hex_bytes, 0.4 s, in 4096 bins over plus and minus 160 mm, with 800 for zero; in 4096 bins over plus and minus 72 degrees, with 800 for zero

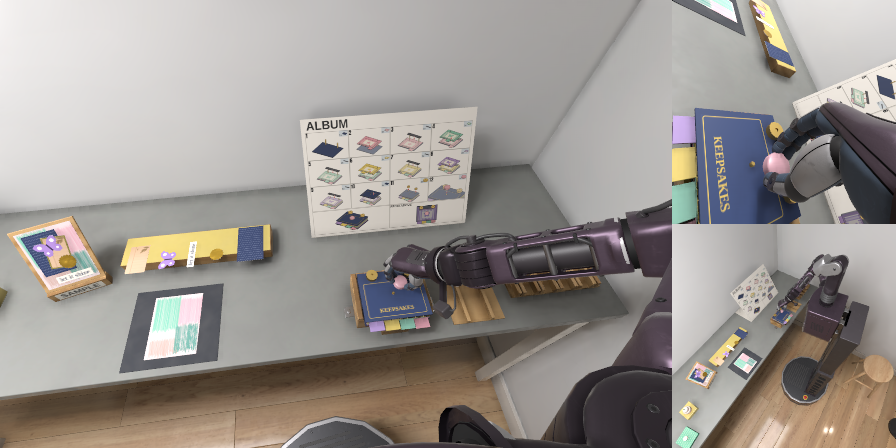R 131 618 304, -1 100 4, -80 -3 60, 20, tips 12 23 104, 19 54 105, 6 56 105, -9 35 47, -18 35 43. Base. Camera 1576, 0 81 59, 100 0 0

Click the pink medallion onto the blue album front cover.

86D81A8198258137D7F097F97BB81C81182B80B7FC82C818800800800800800800800800800
